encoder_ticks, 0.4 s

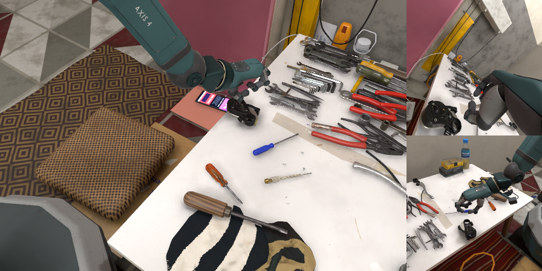R joints 27 52 100 -30 0, 663 -288 495, 32 -16 -93, 84 -42 36, 7, tips 18 32 106, 18 63 108, 7 44 74. Torso joints 286. Camera 80 -556 1086, 53 37 -76, 58 -82 0
2353,2645,3186,1703,2045,7,18,32,106,18,63,108,7,44,74,286

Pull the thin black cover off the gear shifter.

2332,2640,3199,1693,2047,7,18,32,106,18,63,108,7,44,74,286
